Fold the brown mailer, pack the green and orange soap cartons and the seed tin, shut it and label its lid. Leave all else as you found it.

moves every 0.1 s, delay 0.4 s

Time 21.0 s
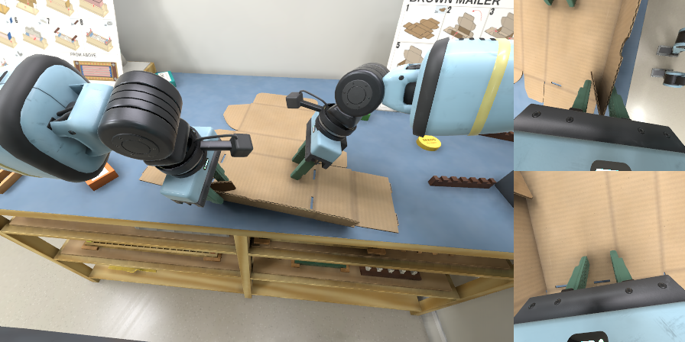C548 R521596335465593506516500599040e598523285 L485587314524594524479529407030e396542297

L480503499496505481500
L484501502499502493482e474503482
L494501503
L498500503
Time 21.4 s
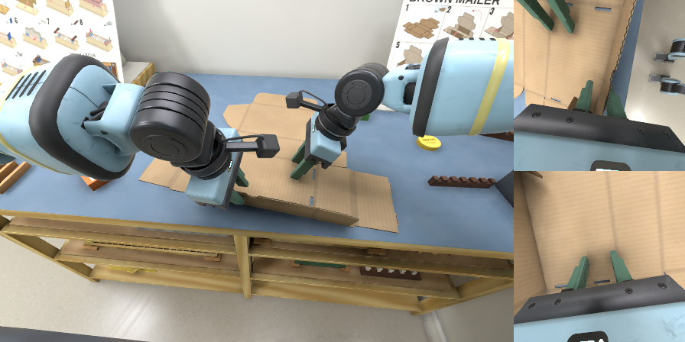C548 R520596335464593506516500599040e597523285 L492587312531593521478529407024e397545297

hold
hold
hold
R502503499
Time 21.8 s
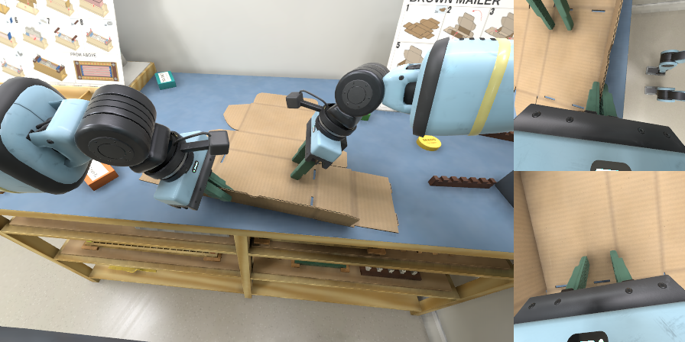C548 R520596335465593506516500599040e597523286 L486588311547587516478529407003e384549289

R503493499500500498493
R512487503500500500500
R523484508501501502485e515494490 L500500500499499500500
R535484511501502503500 L501500501494500501500
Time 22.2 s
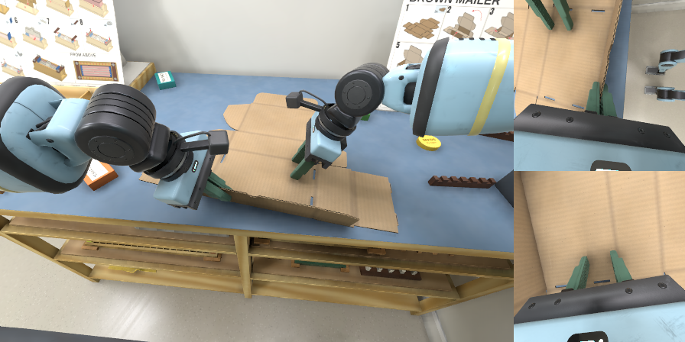C548 R520595335465594506516500599040e598523285 L486588311547587515477529407002e384549289

R541481514501503503489 L501500503489500502500
R544481515501503504500 L501500505486500503500
R544482514501502505491e523504484 L501499505487500503500
R545488511501502506500e524507482 L501494503489500502500
